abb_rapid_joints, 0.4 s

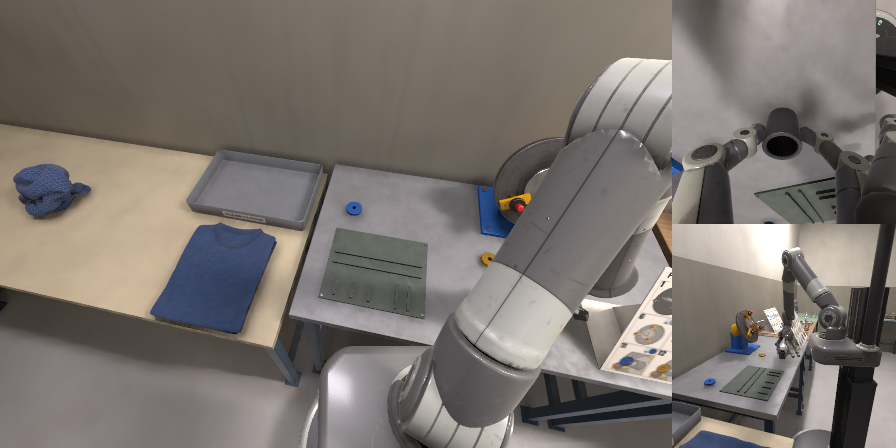R joints 30 36 -30 127 42 43 104, 321 -301 901, 13 17 -98, -78 62 0, 42, tips 0 -36 176, 30 122 159, 0 30 178, -30 120 161. Torso joints 834. Base. Head 0 54. Camera 13 156 1694, 59 0 -81, 0 -100 0
MoveAbsJ [29.9,36.4,-30.1,127.2,42.0,43.2,103.7], vmax, fine, tool0;
g_MoveTo 42.3;
Set_thumb [0.0,-35.9,175.6];
Set_index [30.3,121.6,159.5];
Set_middle [0.0,29.7,177.7];
Set_ring [-30.3,120.0,161.2];
Set_torso [833.9];
Set_base [0.0,0.0,0.0];
Set_head [-0.1,53.9];

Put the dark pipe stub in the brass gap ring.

MoveAbsJ [29.4,35.6,-30.8,127.4,41.0,43.8,104.3], vmax, fine, tool0;
g_MoveTo 26.5;
Set_thumb [0.0,-15.4,169.7];
Set_index [30.3,108.8,168.7];
Set_middle [0.0,1.8,167.8];
Set_ring [-30.3,107.4,170.3];
Set_base [0.2,0.0,0.0];
